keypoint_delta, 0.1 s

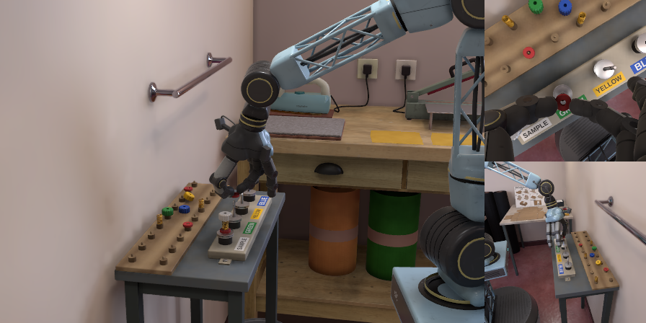R -16 512 1470, -21 96 21, 72 0 70, 14, tips 0 -22 158, 30 95 176, 0 15 160, -30 94 177. Camera 607, 0 28 96, 100 0 0

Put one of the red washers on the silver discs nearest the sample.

R499503500510500510490500490t500505497i500500500m500492496r500500500
